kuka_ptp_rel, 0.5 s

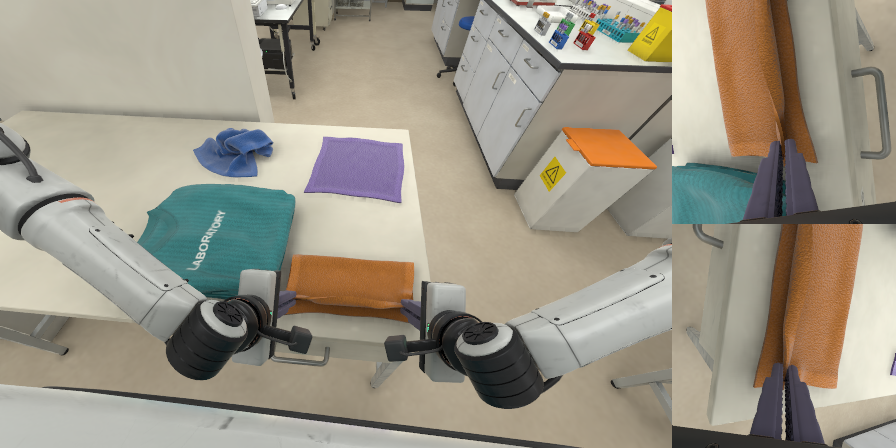R joints 86 34 -129 140 -159 77 32, 351 -117 853, 53 12 -84, 85 2 53, 5. L joints 87 33 -131 141 -159 79 36, 346 124 853, 53 -10 -84, -85 -2 -53, 5. Torso joints 402. Base. Head 6 52. Camera 145 8 1364, 62 6 -78, 10 -100 0

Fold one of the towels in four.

R: PTP_REL {A1 -1.09, A2 -0.21, A3 -0.55, A4 0.43, A5 -1.40, A6 0.99, A7 0.71}
R: GRIP(6.3)
L: PTP_REL {A1 -1.37, A2 -0.47, A3 -0.52, A4 0.38, A5 -1.49, A6 1.28, A7 0.87}
L: GRIP(6.9)
